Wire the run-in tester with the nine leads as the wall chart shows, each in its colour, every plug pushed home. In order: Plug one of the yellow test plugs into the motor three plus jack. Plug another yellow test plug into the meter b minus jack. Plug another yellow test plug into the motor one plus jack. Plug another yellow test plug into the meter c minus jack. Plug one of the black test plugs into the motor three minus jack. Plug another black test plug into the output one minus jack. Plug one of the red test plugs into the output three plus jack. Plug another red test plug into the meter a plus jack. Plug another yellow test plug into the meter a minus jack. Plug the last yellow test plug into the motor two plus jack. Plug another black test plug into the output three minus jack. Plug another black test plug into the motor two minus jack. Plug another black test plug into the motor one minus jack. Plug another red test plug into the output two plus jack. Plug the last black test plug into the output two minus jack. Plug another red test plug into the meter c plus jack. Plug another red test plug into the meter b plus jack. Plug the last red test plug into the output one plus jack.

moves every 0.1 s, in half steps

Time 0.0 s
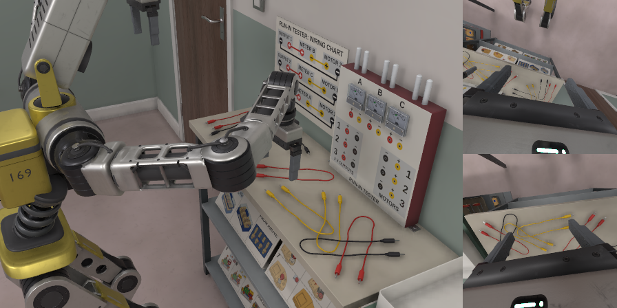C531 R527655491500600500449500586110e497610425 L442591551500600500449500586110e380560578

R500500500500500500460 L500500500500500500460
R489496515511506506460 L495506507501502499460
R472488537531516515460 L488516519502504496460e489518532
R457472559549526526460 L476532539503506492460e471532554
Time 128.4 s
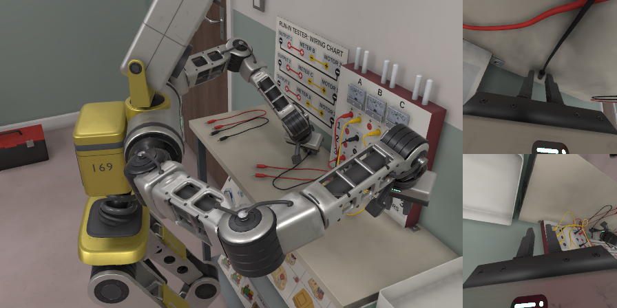C531 R580642432524588540414500551023e505612377 L563696576535576554416500555023e503618594

hold
hold
L500502500499500501477
hold
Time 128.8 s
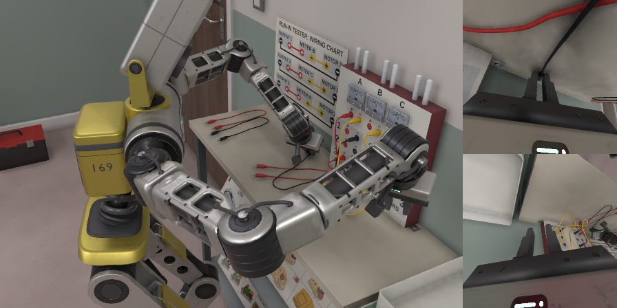C531 R580642432524588540414500551023e505613377 L563696576535577554417500555011e503619594

L499502501500500500500
hold
hold
hold
L499494501
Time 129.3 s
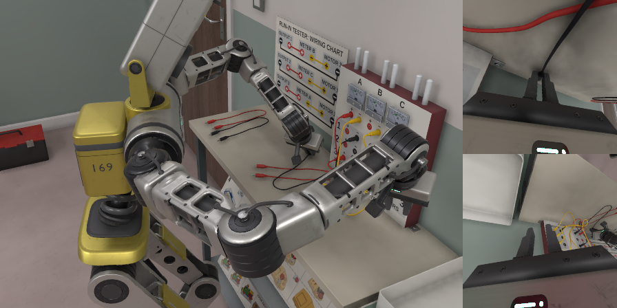C531 R580642432524588540414500551023e505613377 L563696576535577554417500555011e503619594

L499480501
L494456497
L485436492
L472416488
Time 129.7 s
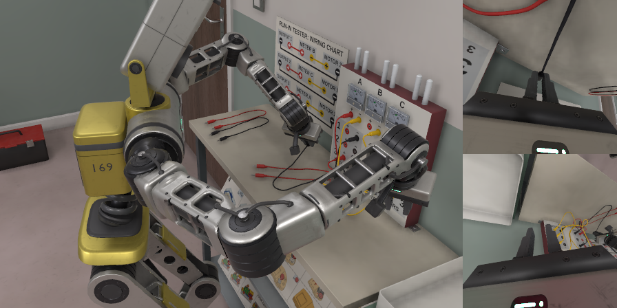C531 R580642432524588540414500551023e505613377 L561685575536577553417500555011e500615596

L463404480500500500500e475446512
L466398469500504500500
L476396457501506501500
L492396447501508501500
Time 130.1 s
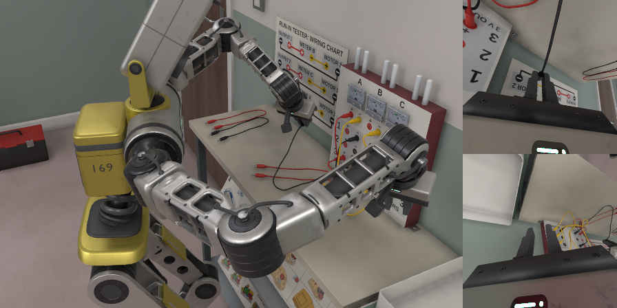C531 R580642432524588540414500551023e505613377 L555663567538577552419500558011e496604597

L505398438500510500500e508448468
L511402433500512500500e511446459
L513412428500514500500e513454455
L515438416500518500500e522466447
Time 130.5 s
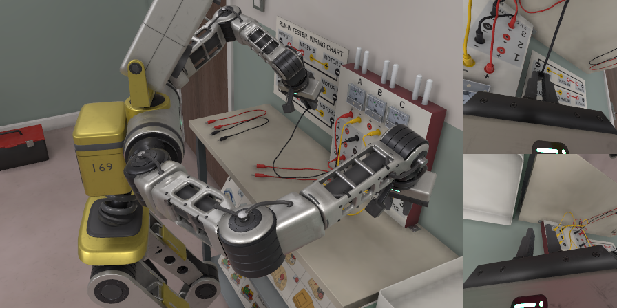C531 R580642432524588540414500551023e505613377 L557642551543577548425500566011e498593589

L517464403500520500500e531478439
L520490392500522500500e538490429
L520508383500524500500e540498422
L520512380500524500500e536500418
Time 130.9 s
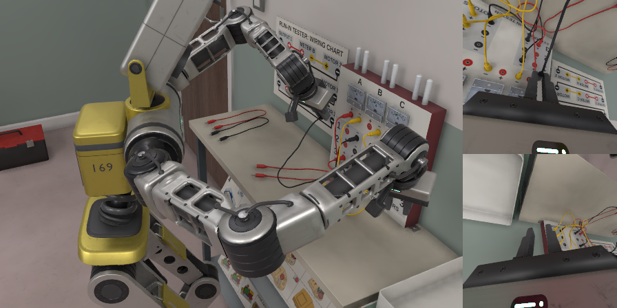C531 R580642432524588540414500551023e505613377 L562641527550577541437499578011e506590573

L520512380500524500500e532506416
L520512380499526499500e527510418
L521514385499524499500e523514419
L526526402499522499500e520522430
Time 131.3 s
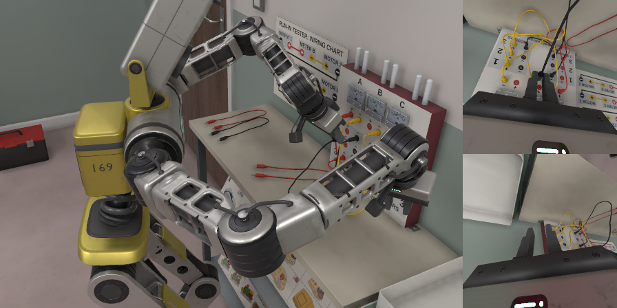C531 R580642432524588540414501551023e505613377 L567644501556577531452500588011e513592554

L532544429499518499500e518530445
L541568468500510500500
L548586499500504500500
L555592518499502499500
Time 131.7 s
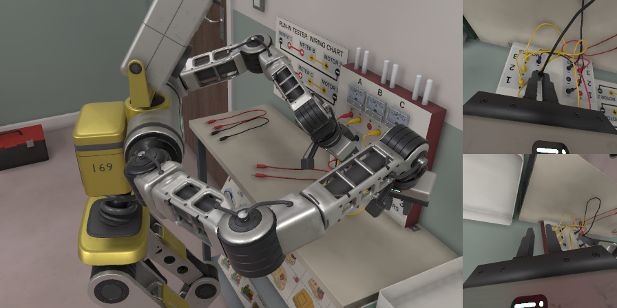C531 R580642432524588540414501551023e505613377 L576660495558577527458500591011e517601546

L556582525
L553556528e508536503
L551530526e504522502
L546512523e503514500
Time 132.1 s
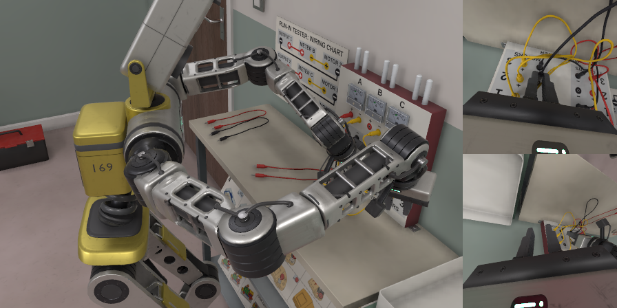C531 R580642432524588540414500551023e505613377 L587670500558577527459500591011e519610546

L537504520
L531500515
L524500511
L514500506
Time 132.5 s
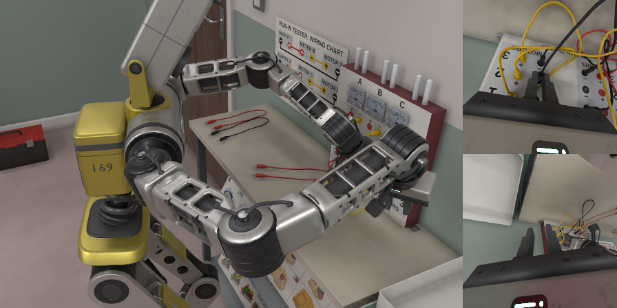C531 R580642432524588540414501551023e505613377 L593671503558577527458500591011e520612545

L510498505
hold
hold
hold
L515498508502500496500
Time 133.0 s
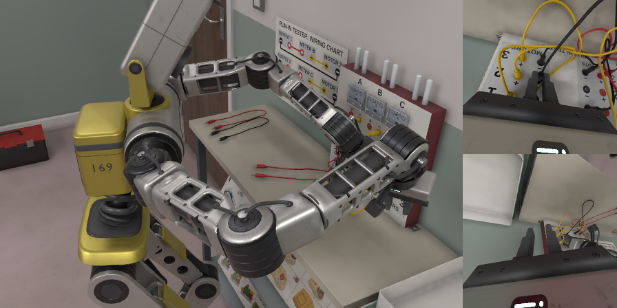C531 R580642432524588540414501551023e505613377 L594671504558577527458500591011e520612545

L524498514502500493500
L522496515
L525496518502500493500
L523496516
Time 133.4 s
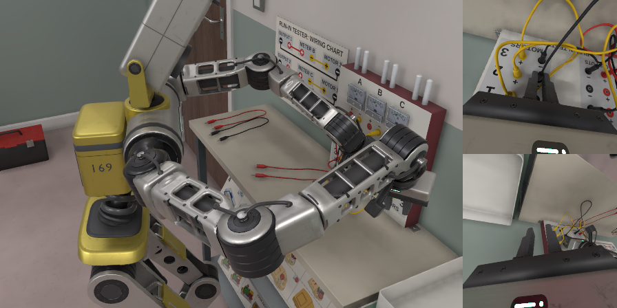C531 R580642432524588540414501551023e505613377 L596671505560576527459500591011e520613545

hold
hold
L521496516
L522496518
hold
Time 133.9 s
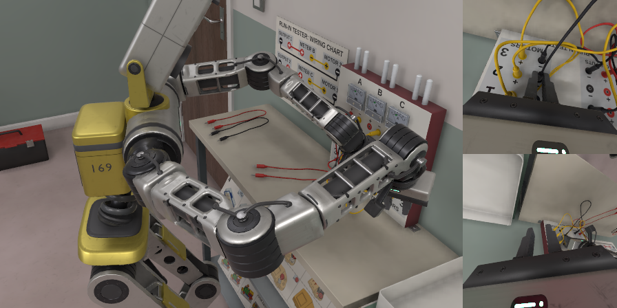C531 R580642432525588540414501551023e505613377 L596671505559576526459500591011e520613545

hold
L521496516503498494513
L518496513
L507500507500500497500
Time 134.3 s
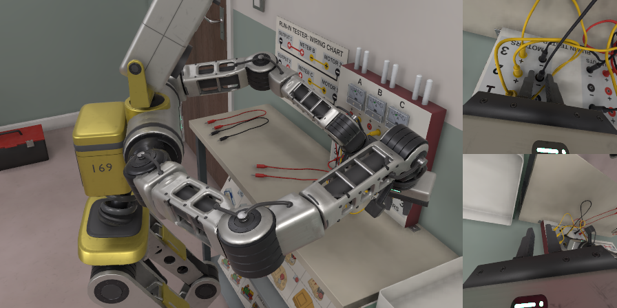C531 R580642432524588540414501551023e505613377 L596670505560575527459500591024e520613545

L500500503500500500500
L490496498500500500500
L479490492500500500500
L464482484e496476504
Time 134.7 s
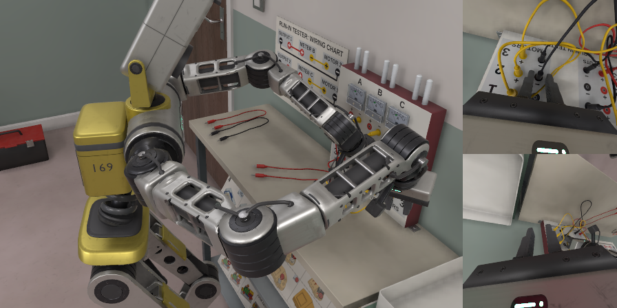C531 R580642432524588540414500551023e505613377 L593669503560576526459500591024e520612546

L453476478e494468503
L442466475e493466504
L436452472e490460504
L437430473e486452502
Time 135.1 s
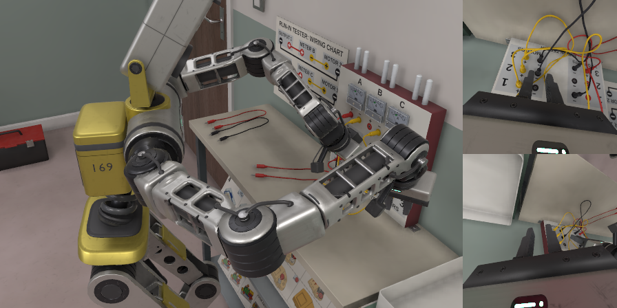C531 R580642432524588540414500551023e505613377 L580660497560576526460500591024e518604547

L441412478499502501500e483446502
L439418493500512503500e479446527
L436434513500524503500
L432466541500540503500
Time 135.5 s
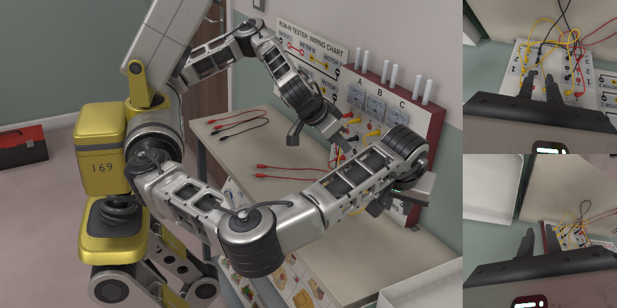C531 R580642432524588540414500551023e505612377 L566643497562576518472500596024e513593554

L427496565500554503500
L422514580500566503500
L419520586500572503500e417532672
L417522587501572504500
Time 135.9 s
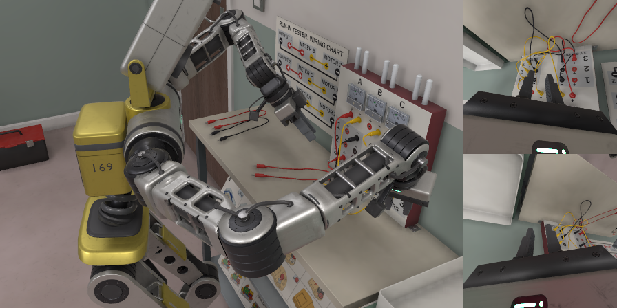C531 R580642432524588540414500551023e505613377 L549646515562577486522500598024e500595588

L417522585501570504500
L423520579501566501500
L429520574501562501500
L435520571503560503500
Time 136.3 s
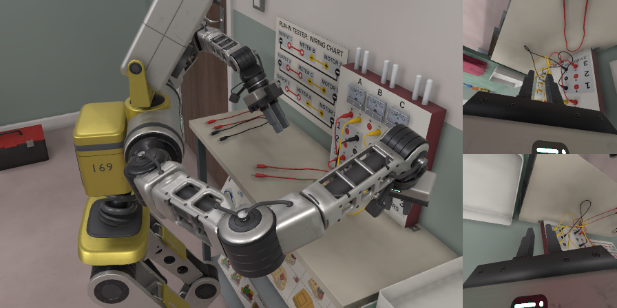C531 R580642432524588540414500551023e505613377 L532651532547578460565500576024e472609614

L438522571503558503500
L440524574501558501500
L445530579501560501500
L449538583501562501500
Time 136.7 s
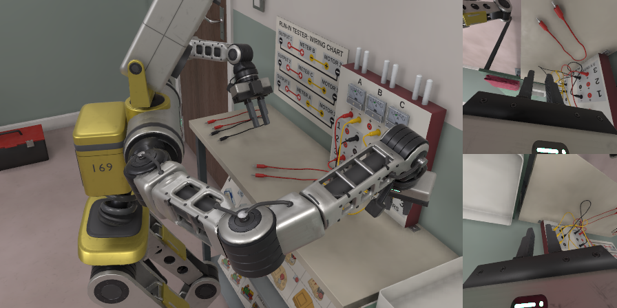C531 R580642432524588540414500551023e505613377 L519656548525579445592500540024e449621620

L451546589501566501500
L451552594501570501500
L449556599503570500500
L449556601503570500500
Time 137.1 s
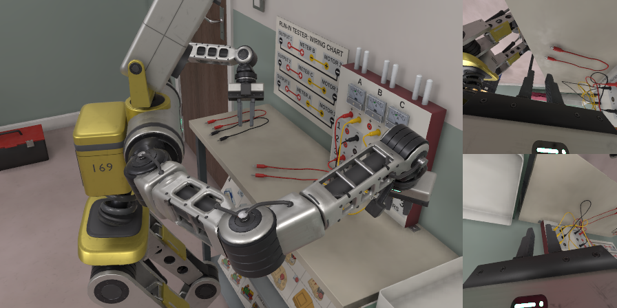C531 R580642432524588540414500551023e505613377 L508668569494580441599499489024e441624620

L449556601503572500500
L449556601503572500500
L451556600503570500500
L452554596504568499500
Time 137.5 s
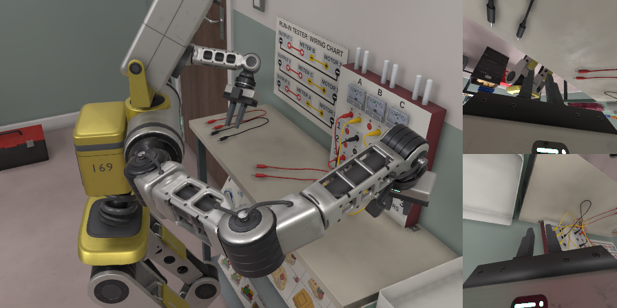C531 R580642432524588540414500551023e505613377 L496679590466581453580499440024e444624620

L460544581504558499500
L471530557503540500500
L485518533501522501500
L494508514501510501500
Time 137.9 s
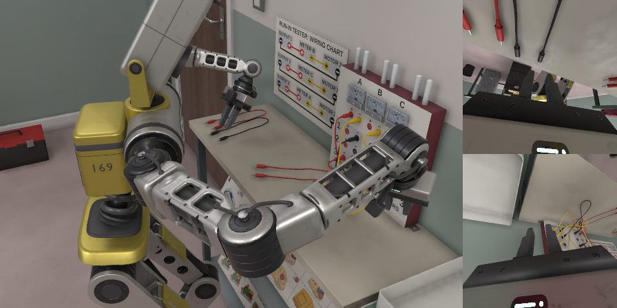C531 R580642432524588540414500551023e505613377 L491685601455581464562500422024e445625620

hold
hold
hold
hold
L500510500
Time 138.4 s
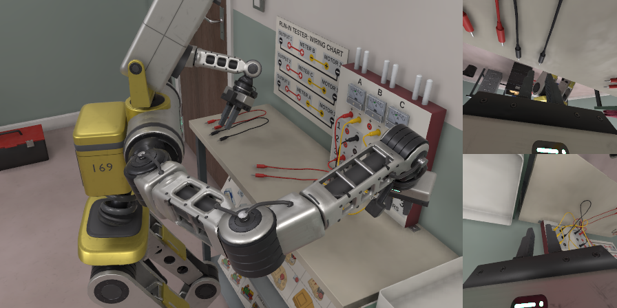C531 R580642432524588540414500551023e505613377 L491685601454582465562500421024e446625620

L499522501
L497534503
L497540503
L500536503
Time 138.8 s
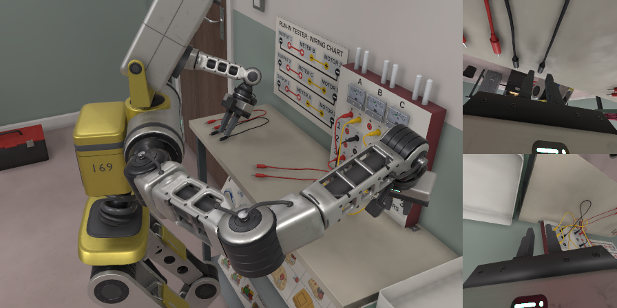C531 R580642432524588540414500551023e505613377 L490693601454582465562500421024e447626620

L501528501
L500520500
L500514500
L500508500
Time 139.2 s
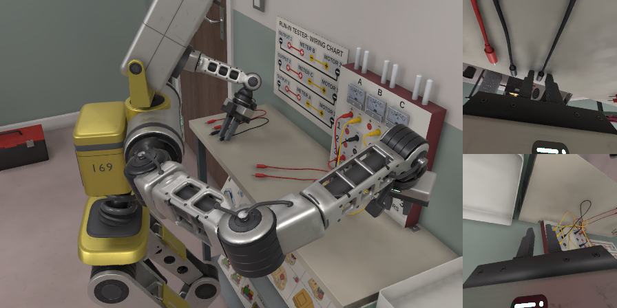C531 R580642432524588540414500551023e505613377 L491697601454582465562500421023e448626620

hold
hold
L500504500500500500477
hold
hold
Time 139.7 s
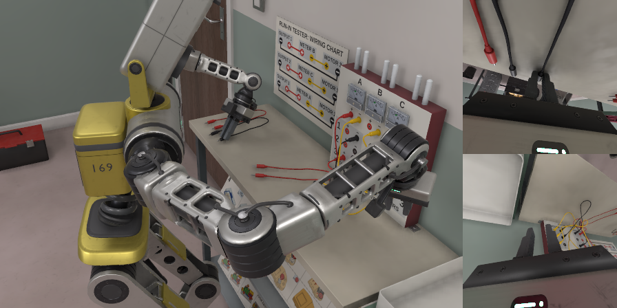C531 R580642432524588540414500551023e505613377 L491697601454582464562500421010e448626620

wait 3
L499494501
L499482499501498499500
L506464486501490499500
L517452471500480500500
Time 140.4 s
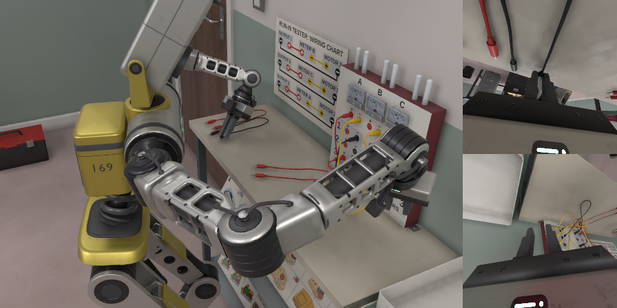C531 R580642432524588540414500551023e505613377 L491692600456582464564500423010e446626620

L530448447499462501500
L544446424497444500500
L553448410499434499500
L556450405500430500500
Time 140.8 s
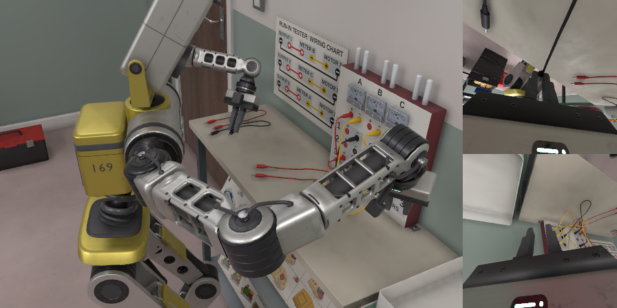C531 R580642432524588540414500551023e505613377 L500681585473582450588500453010e444625620

L558448403499430501500
L558448403497428500500
L556450402499428499500
L556450405499430499500
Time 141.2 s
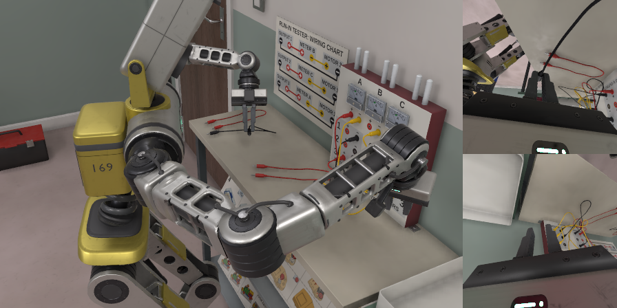C531 R580642432524588540414500551023e505613377 L513670564503582443600500505010e444624620

L555452409499432499500
Re501500501 L553454413499436499500e551482496
L550456416499440499500
L548456420500442500500
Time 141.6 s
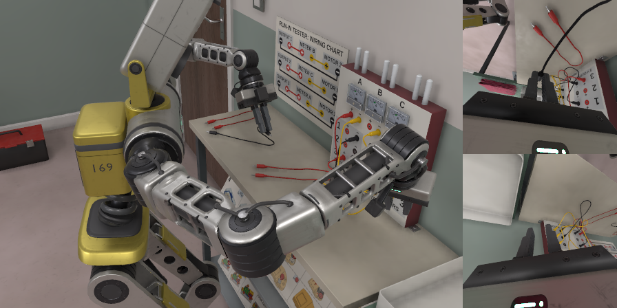C531 R580642432524588540414500551023e505613377 L525660544530582451586500552010e455620619

L546458420500442500500
L546458420499440499500
L547458421499440499500
L554460417497436500500e627428407
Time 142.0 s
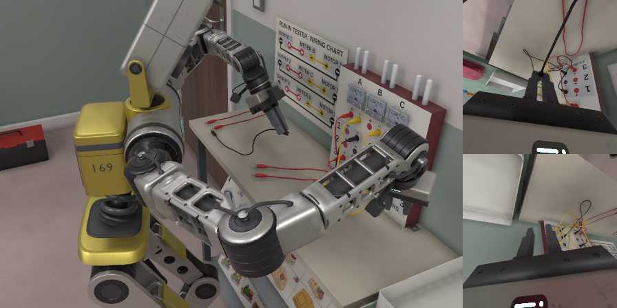C531 R580642432524588540414501551023e505613377 L535650527548582469555499584010e481610610

L566462412497430500500
L577472412500430500500
L584484417500430500500
L589492423499432499500
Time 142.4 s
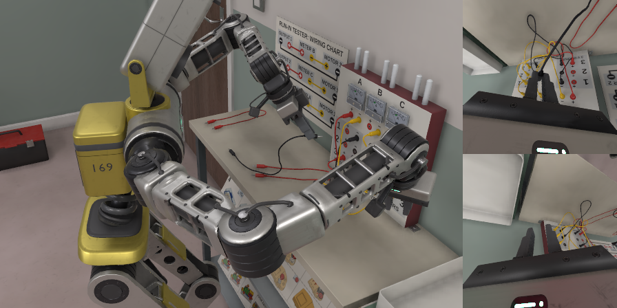C531 R580642432524588540414501551023e505613377 L552644508557582498505500600010e506596580

L589498428499434499500e553488348
L587516444500444500500e535504370
L582536465500458500500
L575556490499474499500
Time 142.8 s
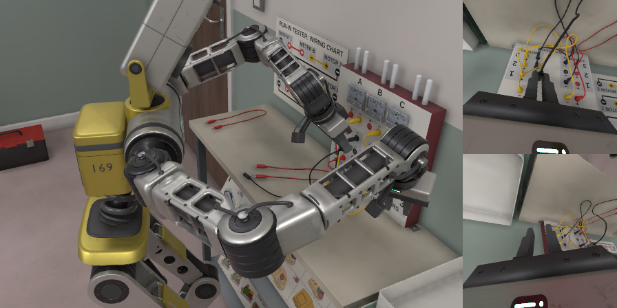C531 R580642432524588540414501551023e505613377 L571647496553582522463499593010e515597551

L569570513
L561560525500498500500
L556538528
L549518523
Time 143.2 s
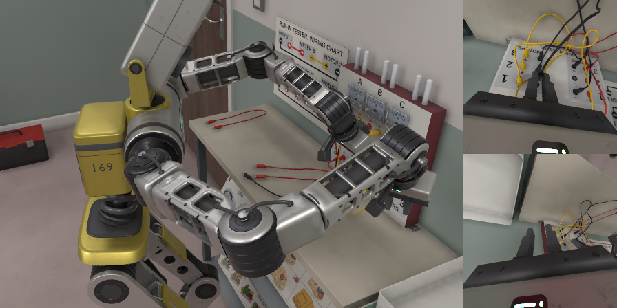C531 R580642432524588540414501551023e505613377 L585658500552582524458500591010e518606547

L542508521
L532502517
L525500512e500500494
L518500508
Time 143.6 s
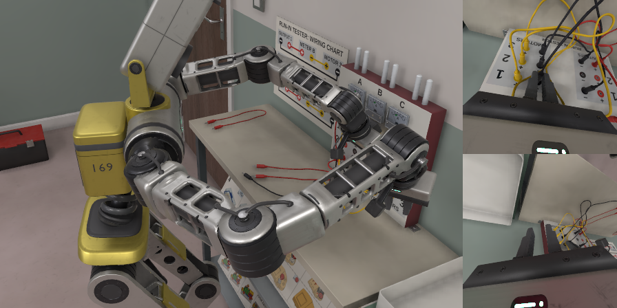C531 R580642432524588540414501551023e505613377 L592659503552582524459500591010e519608546

L513500505
L510502505499500499500
hold
hold
